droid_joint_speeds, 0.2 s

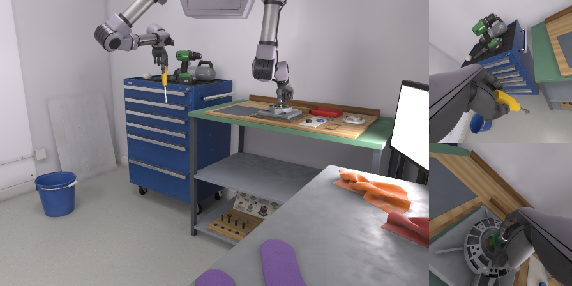R joints -11 -4 99 -15 -54 19, 414 -273 918, -3 1 -100, 96 -27 -3, 14, tips 16 26 109, 23 67 110, 5 44 72, -11 40 65, -27 38 58. L joints -36 40 139 7 -67 44, 321 361 1088, 0 0 -100, -98 -17 0, 20, tips 16 -27 124, 22 -63 125, 5 -62 125, -12 -43 56, -28 -40 50. Torso joints 663. Base. Camera -1446 -301 1243, 94 20 -29, 21 -98 1

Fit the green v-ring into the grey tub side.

[-0.02, -0.02, -0.06, -0.07, 0.13, 0.03, 0.87, 0.000, 0.000, 0.000, 0.000, 0.000, 0.000, 0.000, 0.000, 0.000, 0.000, 0.000, 0.000, 0.000, 0.000, 0.000, 0.00, 0.00, 0.00, 0.00, 0.00, 0.00, 0.94, -0.008, 0.000, 0.000, 0.000, 0.000, 0.000, 0.000, 0.000, 0.000, 0.000, 0.000, 0.000, 0.000, 0.000, 0.000, 0.000, 0.000, 0.000, 0.00]
